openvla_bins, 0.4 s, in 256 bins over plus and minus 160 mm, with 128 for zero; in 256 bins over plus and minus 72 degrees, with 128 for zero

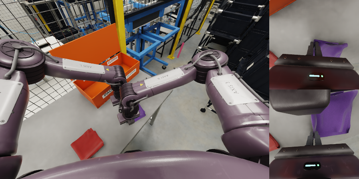R -40 189 607, -9 54 84, 90 -31 30, 6. L -84 116 665, -1 67 74, 91 -31 29, 5. Base. Head -6 53. Camera 626, 0 -60 -80

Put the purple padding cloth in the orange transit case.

133 113 113 128 129 126 16 132 113 111 129 127 126 0 128 128 128 128 128
